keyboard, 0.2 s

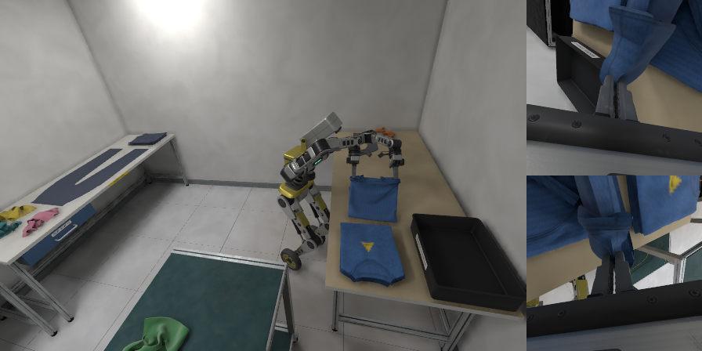R 445 881 1263, -12 85 -51, -21 -53 -82, 5. L 669 882 1204, -18 67 -72, 16 74 65, 4. Base. Camera 1913, -7 54 84, 99 13 0

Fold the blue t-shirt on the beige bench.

R> a5 s6 e1 x5 L> a7 r1 s10 e1 x4 B 0 0 1.5
